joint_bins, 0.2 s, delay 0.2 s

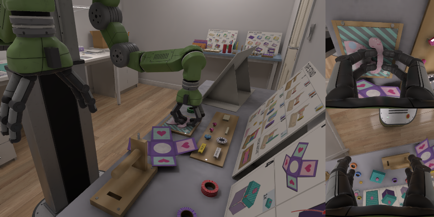R joints 6 -44 92 70 106 164 10, 397 -230 1007, 0 0 -100, 0 100 0, 126, tips 18 -74 147, 18 74 147, -18 74 147, -18 -74 147. L joints 5 -13 35 78 136 125 -37, 444 228 812, -1 0 -100, 98 20 -1, 9, tips 18 13 130, 18 -13 130, -18 -14 131, -18 12 131. Torso joints 766. Base. Camera 770 -382 1186, -54 74 -41, 80 60 3

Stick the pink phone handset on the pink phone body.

128 128 128 128 128 128 128 255 128 128 128 128 128 128 128 128 128 128 128 128 128 128 128 128 128 128 128 30 128 130 128 128 126 128 128 126 128 128 130 128 128 128 128 128
